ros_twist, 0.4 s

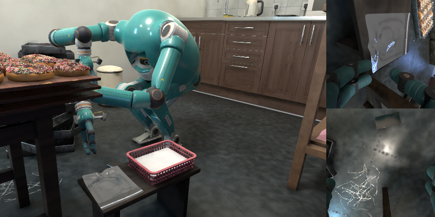R 507 15 464, 0 0 -100, 0 100 0, 126, tips 0 -75 146, 12 74 147, -12 74 147. L 659 315 320, 20 66 -72, 22 69 69, 24, tips 0 21 146, 12 -20 147, -12 -20 147. Camera 1041 1015 722, -69 -65 -30, -70 72 4

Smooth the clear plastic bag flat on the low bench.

finished: true
